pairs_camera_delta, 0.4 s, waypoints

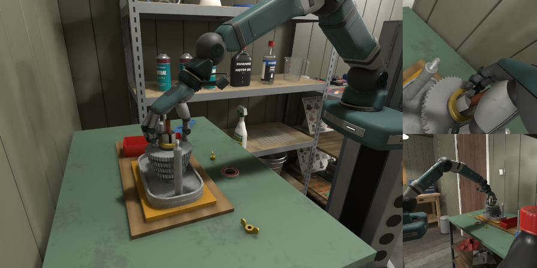R -79 12 596, -1 92 38, -92 14 -36, 62, tips 15 8 124, 24 85 125, 7 85 126. Camera 1176, 1 -92 -38

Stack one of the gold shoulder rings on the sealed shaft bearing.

position x=+0 y=+1 z=+0 rotation rx=+0.1 ry=+0.0 rz=+0.0 grip=-29 thumb thumb_x=+1 thumb_y=+7 thumb_z=+0 index index_x=-1 index_y=-6 index_z=+0 middle middle_x=+0 middle_y=-7 middle_z=-1
